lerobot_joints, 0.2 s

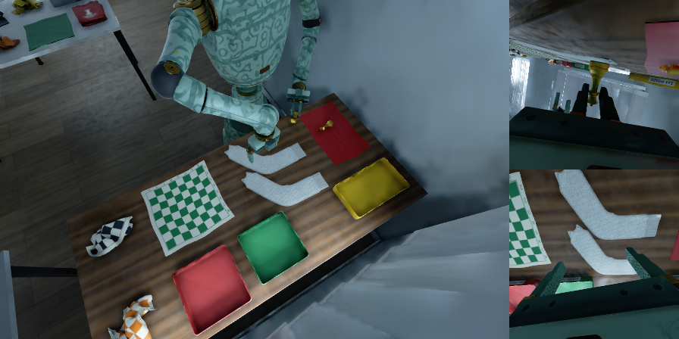R joints 105 46 -124 102 -108 74 -149, 458 -267 217, 0 0 -100, 0 100 0, 110. L joints -1 35 -52 105 121 6 -105, 341 42 86, 64 -71 -30, 74 67 0, 20. Torso joints 406. Base. Camera 785 -567 1005, -33 26 -91, 62 78 0
{"right_j1.pos": 105.3, "right_j2.pos": 46.4, "right_j3.pos": -124.1, "right_j4.pos": 101.6, "right_j5.pos": -108.0, "right_j6.pos": 74.4, "right_j7.pos": -148.5, "right_grip.pos": 100, "left_j1.pos": -0.8, "left_j2.pos": 34.8, "left_j3.pos": -52.0, "left_j4.pos": 104.5, "left_j5.pos": 121.0, "left_j6.pos": 6.0, "left_j7.pos": -105.1, "left_grip.pos": 18, "t1.pos": 406.0, "forward.pos": 0.0, "left.pos": 0.0, "turn_left.pos": 0.0}

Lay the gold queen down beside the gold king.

{"right_j1.pos": 105.2, "right_j2.pos": 46.0, "right_j3.pos": -124.1, "right_j4.pos": 101.4, "right_j5.pos": -108.0, "right_j6.pos": 74.5, "right_j7.pos": -148.4, "right_grip.pos": 100, "left_j1.pos": -1.0, "left_j2.pos": 34.8, "left_j3.pos": -51.8, "left_j4.pos": 104.6, "left_j5.pos": 121.0, "left_j6.pos": 6.1, "left_j7.pos": -104.9, "left_grip.pos": 11, "t1.pos": 406.0, "forward.pos": -0.1, "left.pos": -0.1, "turn_left.pos": 0.0}
